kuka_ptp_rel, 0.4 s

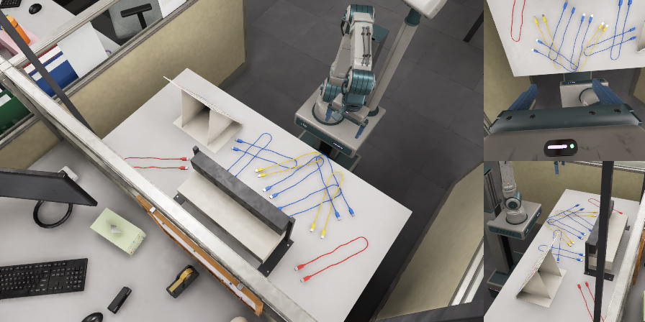R joints -23 -6 5 93 0 93 28, 364 168 443, 0 0 -100, 0 -100 0, 110. Torso joints 498. Base. Camera 1088 348 1431, -35 -33 -88, -63 77 -4

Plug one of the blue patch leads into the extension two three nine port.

PTP_REL {A1 0.86, A2 -1.08, A3 -0.48, A4 2.38, A5 -1.55, A6 -1.81, A7 1.60}
GRIP(70.0)
